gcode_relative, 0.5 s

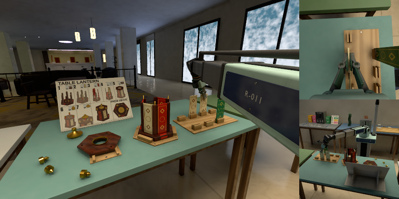R 743 -493 143, 0 -45 -89, -100 0 0, 3. Camera 102 209 365, 87 -42 -26, -43 -90 -2

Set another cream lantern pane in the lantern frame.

G91 G1 X-1.8 Y1.3 Z27.2 A0.1 B-0.1 C0.8 S0.0
